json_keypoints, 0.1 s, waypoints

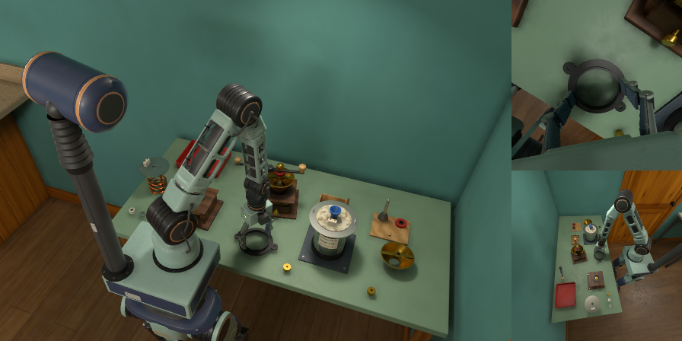R 307 -148 38, -1 1 -100, 81 -59 -1, 98. Base. Camera -604 -461 1274, 69 24 -68, 33 -94 1
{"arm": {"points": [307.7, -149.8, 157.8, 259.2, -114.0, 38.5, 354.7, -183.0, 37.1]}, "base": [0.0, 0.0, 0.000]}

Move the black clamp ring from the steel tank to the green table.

{"arm": {"points": [306.7, -150.9, 143.5, 260.8, -116.1, 24.2, 351.7, -181.8, 22.8]}, "base": [-0.1, -0.7, 0.000]}
